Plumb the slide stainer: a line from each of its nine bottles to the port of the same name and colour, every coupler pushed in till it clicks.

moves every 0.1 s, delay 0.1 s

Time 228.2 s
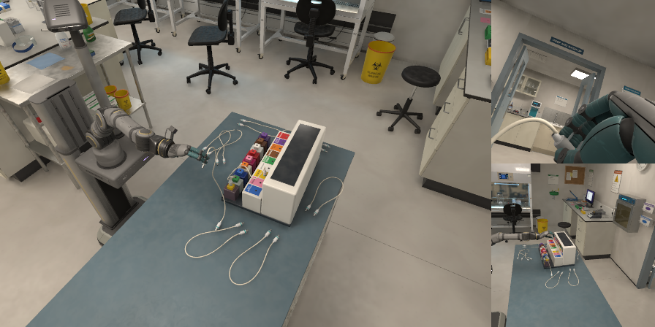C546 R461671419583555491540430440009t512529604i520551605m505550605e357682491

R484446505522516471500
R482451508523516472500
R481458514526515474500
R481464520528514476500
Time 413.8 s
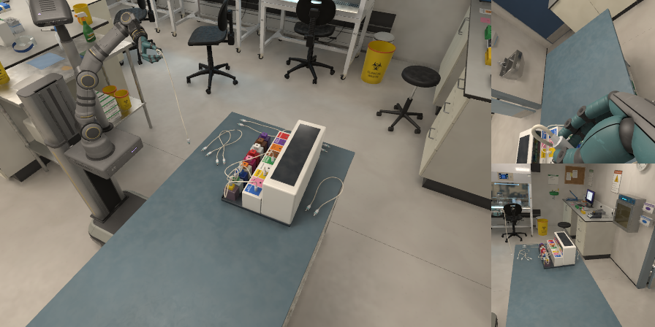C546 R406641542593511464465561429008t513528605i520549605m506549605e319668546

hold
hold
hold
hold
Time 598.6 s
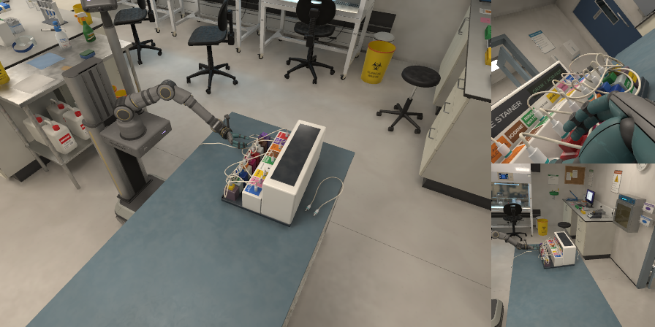C546 R496750527597500476476497403032t513517604i520562605m505562605e396706577

hold
hold
hold
hold
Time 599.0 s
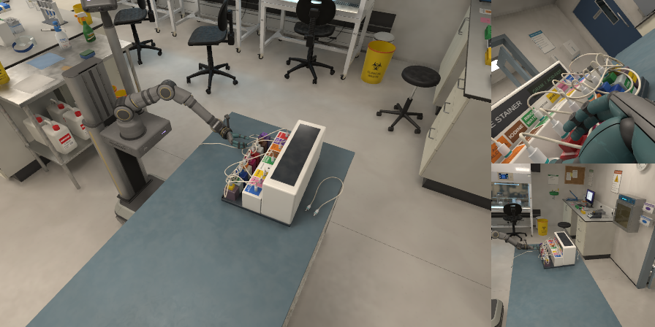C546 R496750527597500476476497403032t513517604i520562605m505562605e396706577

hold
R492500504501501501500t500499500i500501500m500501500
R483499511501502501500t500493500i500507500m500507500
R467499522502504503500t500491500i500509500m500509500
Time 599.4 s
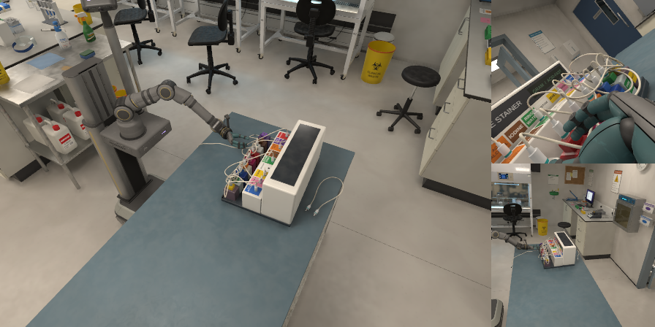C546 R496750527597501476476497403032t513517604i520562605m505562605e396705577

R453498532502506504500
R440499542503507506500
R432498547504508507500
R428498550504509507500
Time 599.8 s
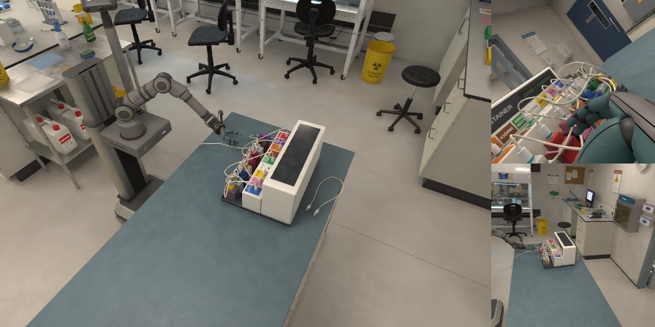C546 R486750534596504472472498404049t513509604i520570605m506570605e390696582

R426498550504509507500e464466520
R426499550504510507500
R426500550504510507500
R428501549504510507500
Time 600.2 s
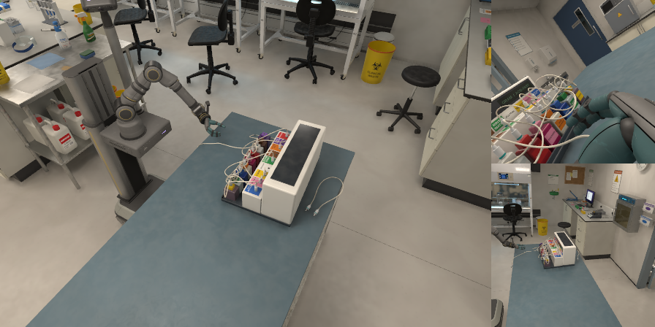C546 R460750552592514463463500407050t513508604i520571605m506571605e379684588

R431506548503509507500
R441519545503507507500
R452535541503506506500
R467554536503504506500
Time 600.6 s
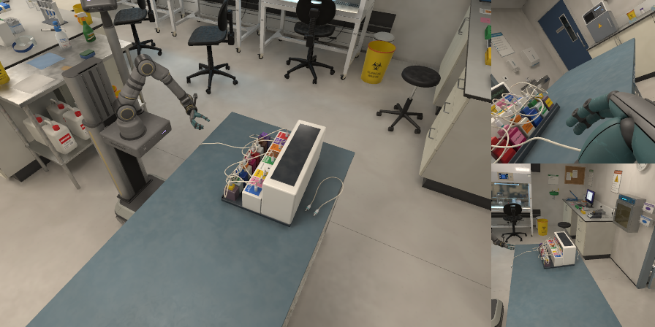C546 R438752567587522456455500411050t513508604i520571605m506571605e371679592

R477568531503503505500
R482576524502504504500
R481577517502506503500
R475570505502512503500
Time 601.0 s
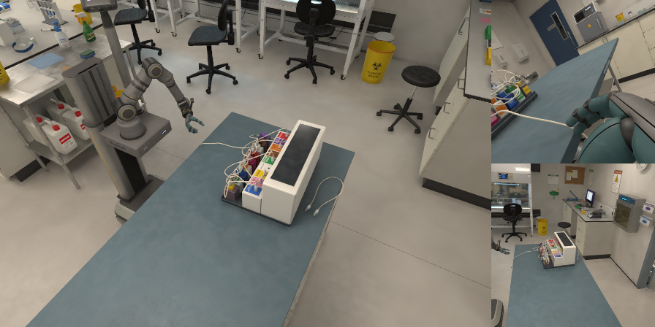C546 R428771578584528453451500413050t513508604i520571605m506571605e378690601

R471560494502518502500
R472544487502519501500
R478530486501517501500
R486516490501511501500
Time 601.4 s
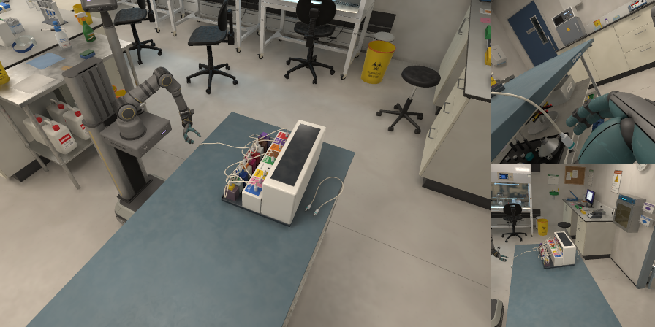C546 R420792578575530441438500422050t513508604i520571605m506571605e386706607

hold
hold
hold
hold
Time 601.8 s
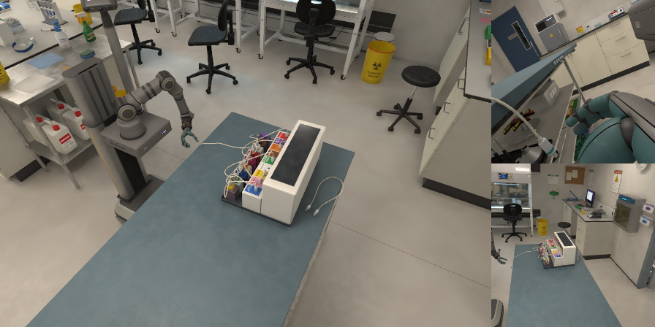C546 R416796576568531434430500428050t513508604i520571605m506571605e387710606

R501501493501500502500
R502502486502500505500
R504503476505500510500
R506505468507500513500
R508506465507500514500
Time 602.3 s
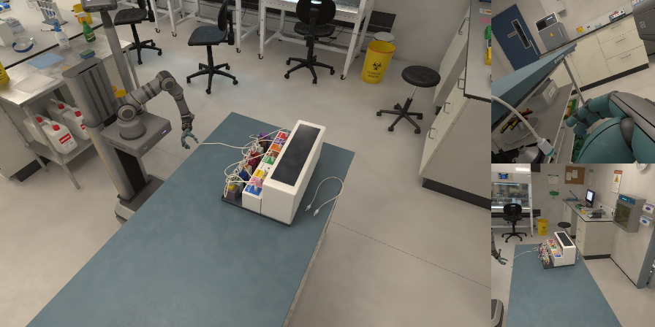C546 R416797573567535434430498428050t513508604i520571605m506571605e388709604

R510509467505500512500
R513510473
R514511478502500504500
R513510483
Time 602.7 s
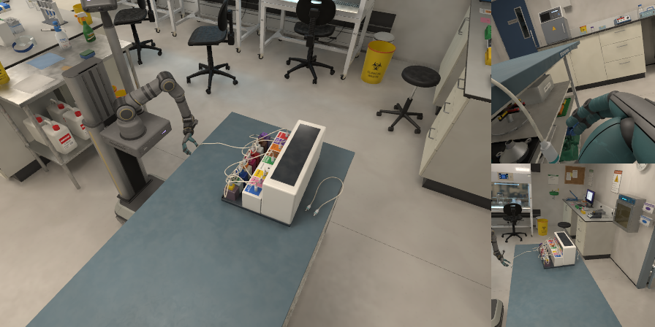C546 R419799562561548437431493428050t513508604i520571605m506571605e391706597

R510508488
R506505492500500500500
hold
hold
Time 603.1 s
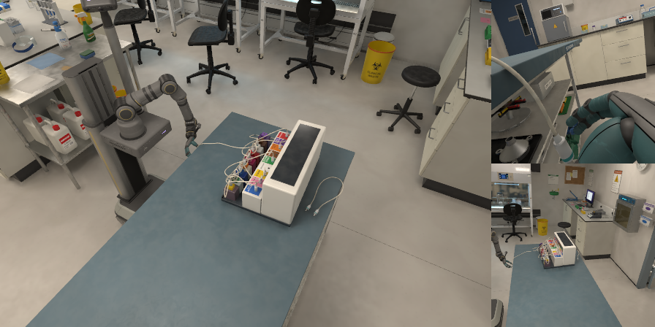C546 R423803558560549437431493428050t513508604i520571605m506571605e393709595

hold
hold
R499500499501500500500t500507500i500494500m500494500
R499500499501500501500t500512500i500489500m500489500
R500501498502500501500t500513500i500488500m500488500
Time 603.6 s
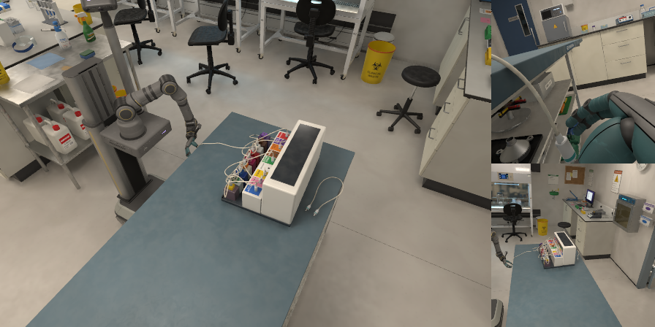C546 R423803558560549437431493428044t513511605i520568605m506568605e393709595

R500501498502500502500t500508500
Rt500504499i500498500m500498499
R499500498502500501500t500499500i500498500m500498500
Rt500499500i501500500m500499500
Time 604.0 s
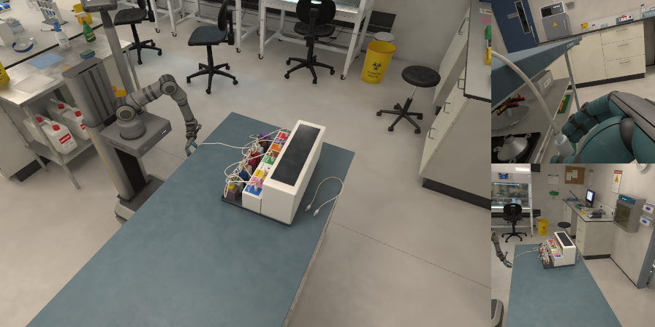C546 R423803557559551438431493428024t513521604i520558605m505558605e393709594

Rt500505499i500497499m500496499
Rt500501500i500498500m500498500
Rt500502500i500499500m500499500
Rt501507498i500497499m500497499
Rt500499500i500501500m499500500
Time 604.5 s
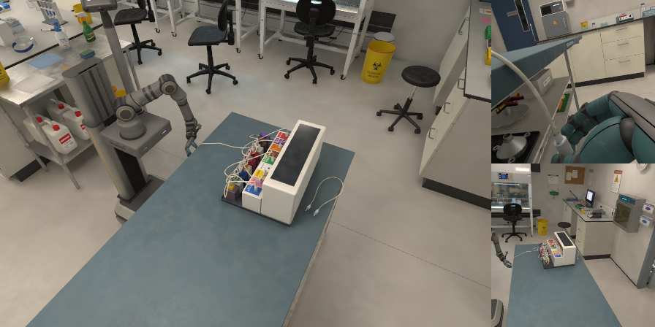C546 R423803557559552439431494428021t513523604i520556605m505556605e393708594

Rt500503500i500499500m500498500
Rt499500501i500498501m500497501
Rt500502501
Rt500503500i500496500m500496500
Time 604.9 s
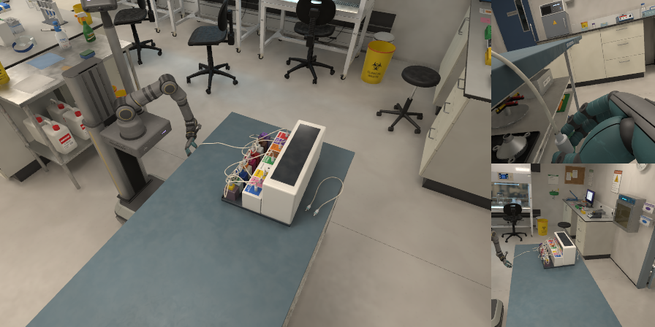C546 R423803557559552439431494428016t513526604i520555605m505553605e393708594

Rt500504500i500495500m500495500
Rt500504500i500495500m500495500
Rt500499500m500500499
Rt500506498i499498499m500498498
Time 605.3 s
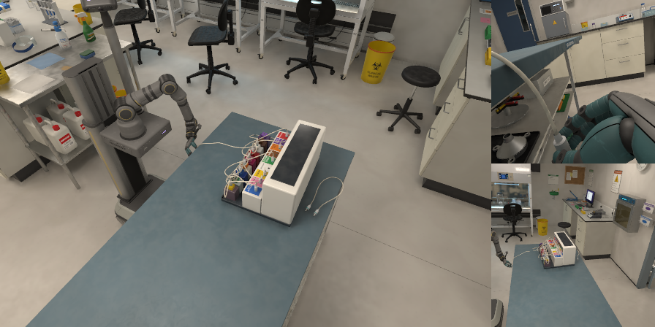C546 R423803557559552439431494428010t513527605i520550606m505549606e393708594

Rt501513496i499496498m500495497
Rt502518494i499494497m499493497
Rt502516494
Ri499492497m499492497
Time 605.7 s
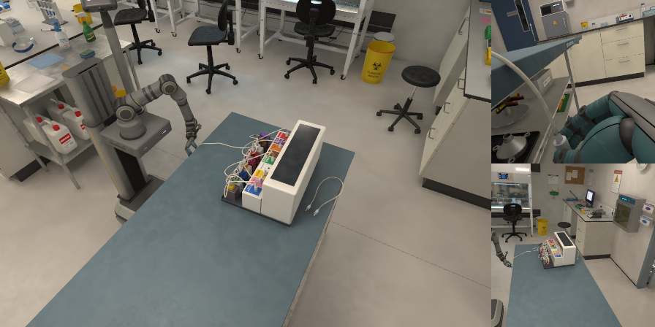C546 R423803557559552439431494428008t513529604i520550605m505549605e393708594

hold
Rm500492497
hold
hold
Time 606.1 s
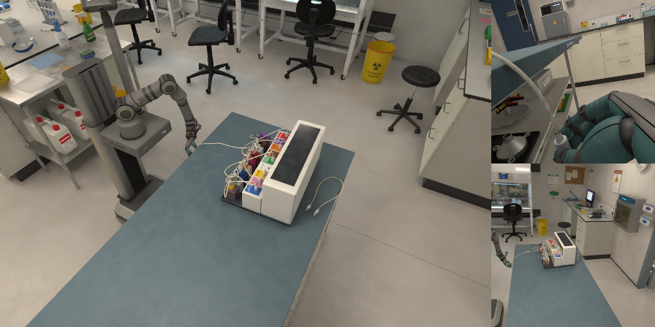C546 R423803557559552439431494428008t513529604i521550605m505549605e393708594

R501496502502500497500
R502491506506500493500
R504483514511501487500e488475501
R506475520516501481500
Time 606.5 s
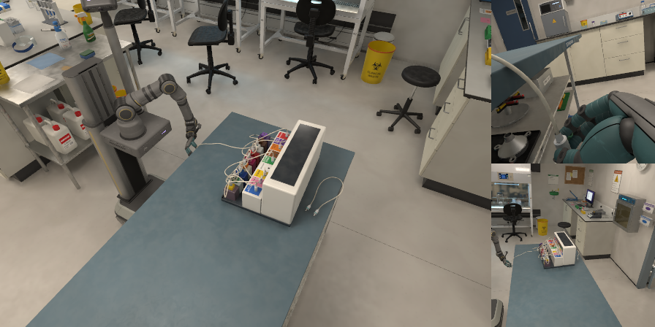C546 R423803558560552439431495428008t513529604i521550605m505549605e393707594

R507468526519501476500
R509463528521500473500
R511456524518497475500
R514449518514494478500
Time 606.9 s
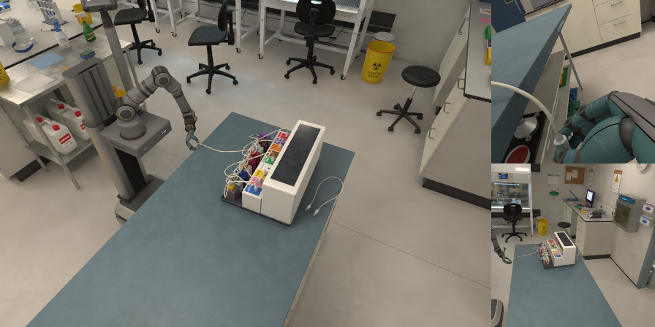C546 R426793566572547449433526431008t513529604i521550605m505549605e386694593

R517440509508491483500
R519433502503488487500
R522427495499488492500
R524425491496490495500
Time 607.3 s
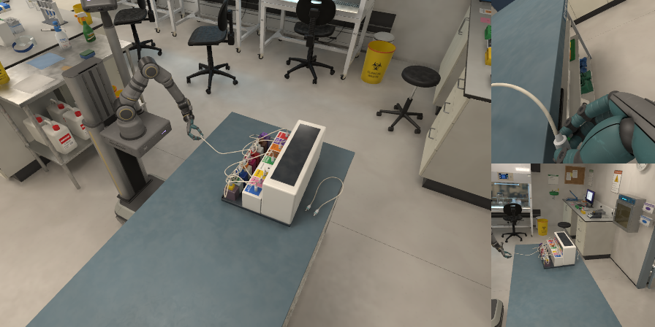C546 R431775571585536461447548430008t513529604i521550605m505549605e374680589

R526424487495494498500
R526425485494497500500
R525427484495498501500
R523433484495499501500
